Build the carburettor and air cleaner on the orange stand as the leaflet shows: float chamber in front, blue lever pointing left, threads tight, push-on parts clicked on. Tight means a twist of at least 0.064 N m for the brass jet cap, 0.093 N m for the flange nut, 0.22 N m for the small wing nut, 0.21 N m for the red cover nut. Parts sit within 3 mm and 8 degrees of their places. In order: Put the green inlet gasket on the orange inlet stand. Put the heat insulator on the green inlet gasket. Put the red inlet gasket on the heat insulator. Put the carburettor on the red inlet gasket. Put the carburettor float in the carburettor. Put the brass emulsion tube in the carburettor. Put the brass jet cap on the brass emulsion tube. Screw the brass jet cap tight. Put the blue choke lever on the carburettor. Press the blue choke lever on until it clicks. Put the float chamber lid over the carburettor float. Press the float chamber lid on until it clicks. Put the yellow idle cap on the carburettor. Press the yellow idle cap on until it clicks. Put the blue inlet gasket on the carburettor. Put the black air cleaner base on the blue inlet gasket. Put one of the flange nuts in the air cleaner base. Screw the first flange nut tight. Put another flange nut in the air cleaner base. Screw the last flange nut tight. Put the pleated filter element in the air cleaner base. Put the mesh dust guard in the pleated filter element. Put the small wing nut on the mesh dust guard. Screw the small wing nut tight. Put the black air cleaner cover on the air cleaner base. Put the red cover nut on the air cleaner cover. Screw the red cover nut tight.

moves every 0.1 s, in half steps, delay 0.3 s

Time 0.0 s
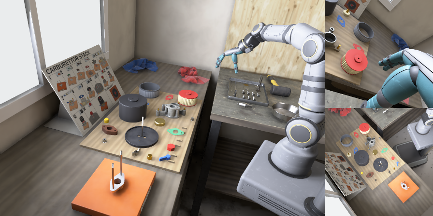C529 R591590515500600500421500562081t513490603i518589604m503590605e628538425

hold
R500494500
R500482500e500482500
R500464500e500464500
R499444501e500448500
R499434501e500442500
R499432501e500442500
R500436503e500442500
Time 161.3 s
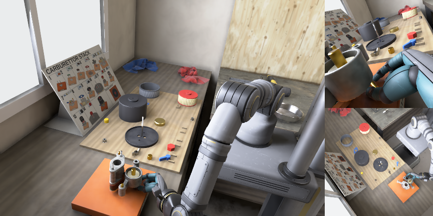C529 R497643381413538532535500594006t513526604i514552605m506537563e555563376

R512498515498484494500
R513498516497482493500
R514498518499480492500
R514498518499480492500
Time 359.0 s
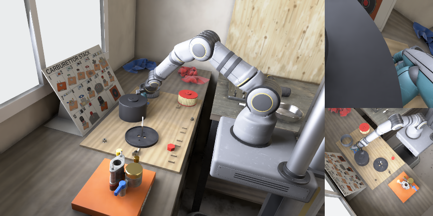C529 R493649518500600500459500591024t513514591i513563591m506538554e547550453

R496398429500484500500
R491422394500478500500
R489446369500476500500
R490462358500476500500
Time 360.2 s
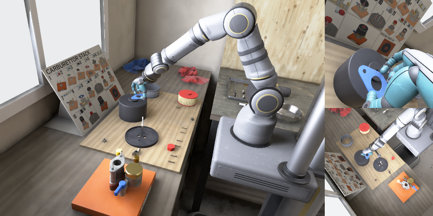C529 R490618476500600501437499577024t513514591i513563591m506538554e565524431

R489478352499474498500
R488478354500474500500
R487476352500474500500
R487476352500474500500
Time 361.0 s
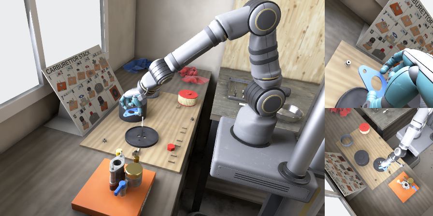C529 R486611430500600501418500558024t513514591i513563591m506538554e573520421

R488480354497474499500
R489486356499474498500
R491500366500476500500
R491514383500480500500
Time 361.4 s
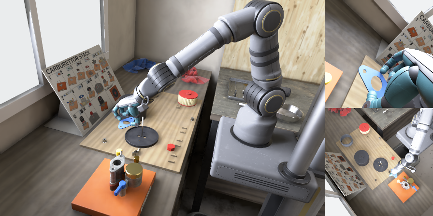C529 R484607406500600501411500546024t513514591i513563591m506538554e573520417

R494528414498484501500
R495536444498488501500
R497530471498492501500
hold
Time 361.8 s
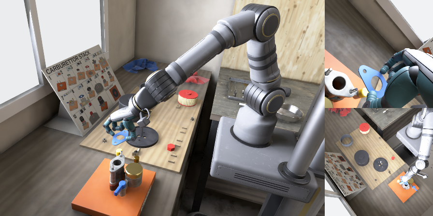C529 R483607385500600501406500534024t513514591i513563591m506538554e569523412

hold
hold
hold
hold
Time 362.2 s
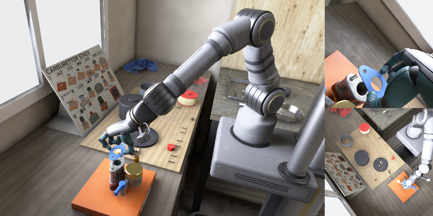C529 R482611377500600500404500529024t513514591i513563591m506538554e565525409

hold
R500498504
hold
R500498504
R500498504
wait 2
R501502502
R501506502
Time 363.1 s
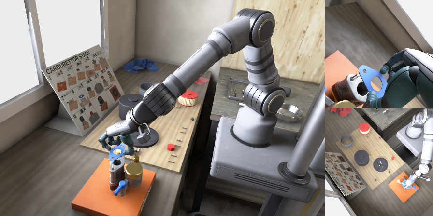C529 R482612378500600500404500529024t513514591i513563591m506538554e565525409

R501510502500498500500
R500512504
R500512504
R500512504
R501512502
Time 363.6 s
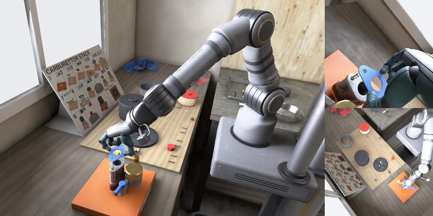C529 R482613378500600500404500529024t513514591i513563591m506538554e565525409

R501514502
R501514502
R499514503
R499512503
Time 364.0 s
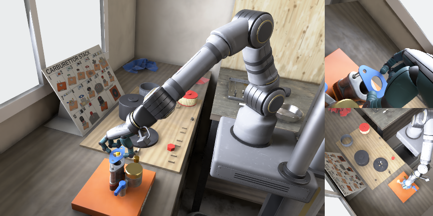C529 R482615378500600500404500528024t513514591i513563591m506538554e565526408

R501508502498500501500
Ri501495499
R501500502t500503500i500497500
Rt500499501i500501501m500499502
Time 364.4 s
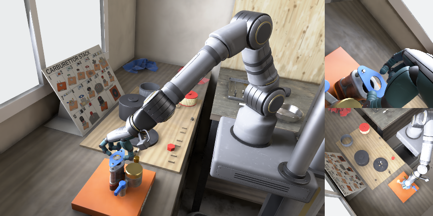C529 R482617378500600500404500528022t513515590i514561591m506538554e564526408

R499498503t501503501i501496501m500499508
Rt501503500
Rt500504500i500495500
R501500502t500504500i500495500
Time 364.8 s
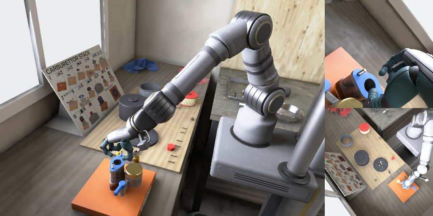C529 R482617378500600500404500528017t513518590i514559591m506537555e564526407

Ri500495500
Rt501503500i501495500
Rt501503500i501495500
Rt500503500i500495500
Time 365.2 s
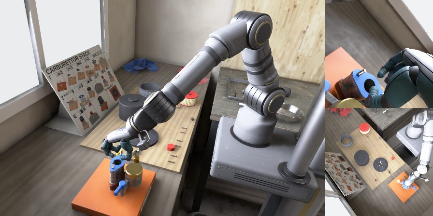C529 R482617378500600500404500528010t514522591i515553591m506537562e564526408

Rt500503500i500495500
Rt500504500i501495500
Rt500504500
Rt500500499i499505500
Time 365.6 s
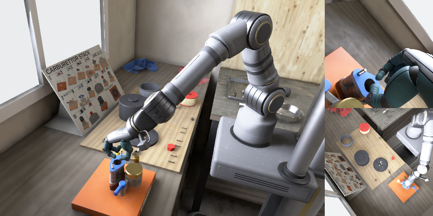C529 R482617378500600500404500528003t515526591i515547592m506537562e564526407

R499492503t500493500i498513500
R501486502t499488500i497517500
R501472502
R501460502
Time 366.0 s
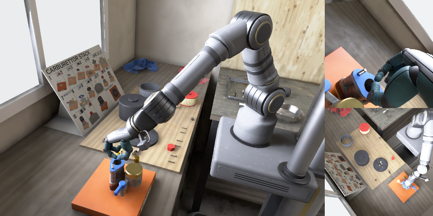C529 R482617378500600500404500528000t515529590i516546592m506537562e564526407

R499458503
R499464503
hold
hold
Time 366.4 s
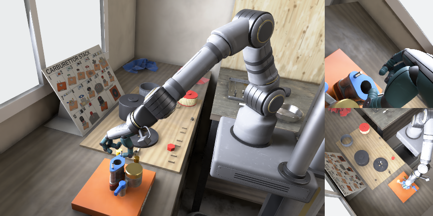C529 R482613378500600500404500528018t514518591i514561592m506537562e565526408

hold
hold
R501498502
Rt500498502i499503503
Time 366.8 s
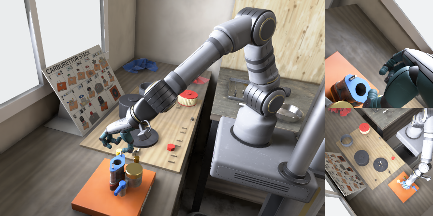C529 R482610378500600500404500528019t514517591i514561592m506537562e566524409

Rt501492509i499511510
Rt502481513i499521512
Rt500476510i500522508
Rt499481504i501513503
Rt498490500i501507500
Rt498496499
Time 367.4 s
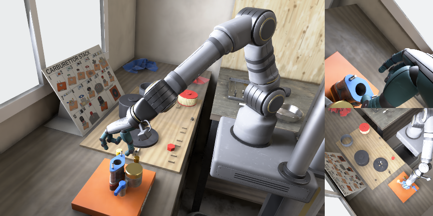C529 R482610378500600500404500528040t515505602i512578604m506537562e566524409

hold
Rt500499500
hold
Rt500505501i499498500
R503500514t500512501i500493501
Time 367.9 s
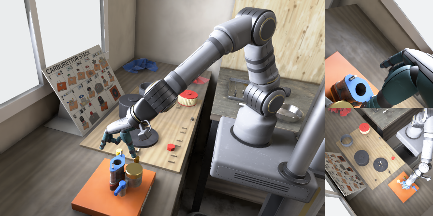C529 R482610378500600500404500528059t513490603i513587604m506537562e566524409

R504502526t500513501i500488500
R509502546t500511500
R511504562t500508499i500495498
R517506581t500510499i500494499
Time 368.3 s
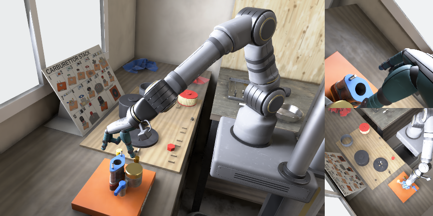C529 R482610378500600500404500528049t513497605i513580606m506537562e567524410

R520508595500502500500t500511500i500489500
R523510607t500511500i500487500
R525510613t500510500i500488500
R524510615t500509500i500489500
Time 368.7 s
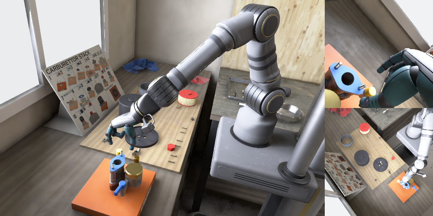C529 R484611388500600499404500528032t513509604i513571605m506537562e569522412

R524510617t500508500i500496500
R524510617500502500500t500503500i500496500
R524510617i500499500
R524510617t500502499i500495499m500500499
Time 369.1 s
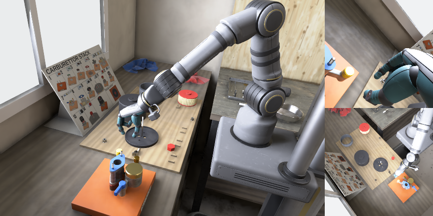C529 R488612405500600499404500529013t513521605i513556605m506537562e574520417

R524510617t499500500i500499500m499500500
R524510615502502499500t500501500i500499500
R523510609t500505499i500496499m500500499
R521510597t501500500i500501500m500500501
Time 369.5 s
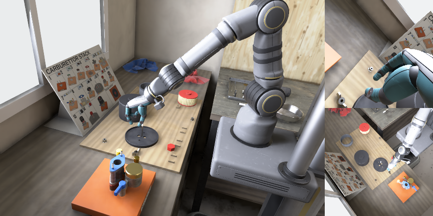C529 R491614423500600499405500530008t513524604i513553605m506537562e578518422

R518508585500502500500t500504499i500497499m500500499
R514506568t500499501i500502501m500500501
R510504554
R507502534
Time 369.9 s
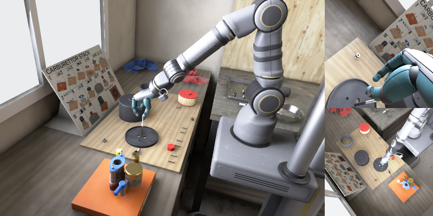C529 R495616439500600500405500530006t513526604i513552605m505537562e580518425

R504500520
hold
hold
hold
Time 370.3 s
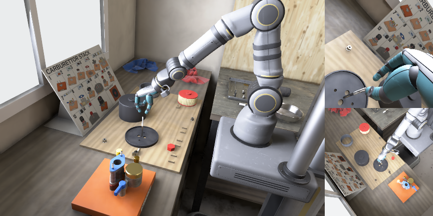C529 R497616447500600500405500531007t513525605i513553605m505537562e580518429

hold
hold
hold
R500502500
R499502498
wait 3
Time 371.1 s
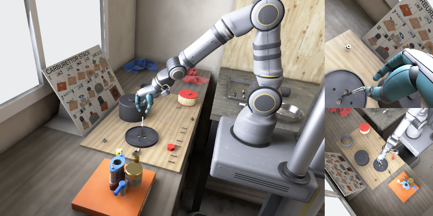C529 R497616448500600500405500531007t513525605i513553605m505537562e580518429

hold
R501514502
R501528504
R501538502
R499536503
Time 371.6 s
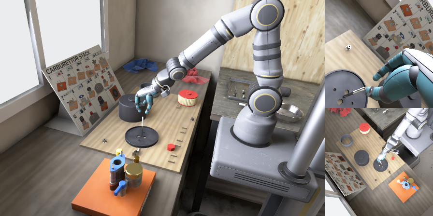C529 R497617447500600500405500531007t513525605i513553605m505537562e580518429

R499532503
R499528503
R499522503
R501516502
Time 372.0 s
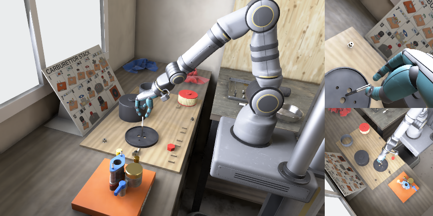C529 R497621447500600500405500531007t513525605i513553605m505537562e576519427

hold
R501504502
hold
Rt500504500i500497500
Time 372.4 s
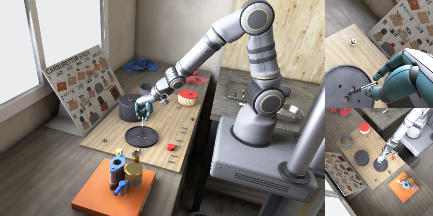C529 R497625447500600500405500531007t513525605i513553606m505537562e572520425

Rt500506500i500495500
Rt499506500i500494500
Rt500506500i501494500
Rt500506500i501494500
